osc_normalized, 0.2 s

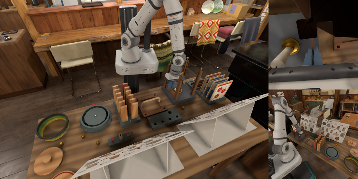R 357 259 67, 3 -10 -99, 24 -96 11, 5. Base. Camera 1044 -35 693, -74 4 -67, 7 100 -2

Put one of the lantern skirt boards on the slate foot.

[0.001, 0.002, -0.029, -0.005, 0.004, 0.000, 0.65, 0.000, 0.000, 0.000]
